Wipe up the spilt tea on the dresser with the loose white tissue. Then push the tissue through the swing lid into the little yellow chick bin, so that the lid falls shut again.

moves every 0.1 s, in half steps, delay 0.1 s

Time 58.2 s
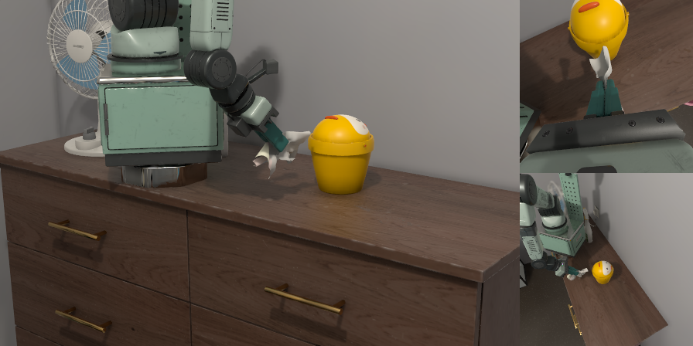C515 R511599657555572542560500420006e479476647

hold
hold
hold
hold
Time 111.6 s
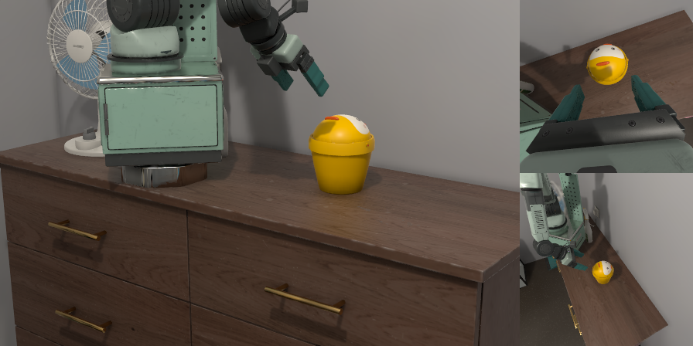C515 R523571662550573547568500427084e477457671

done
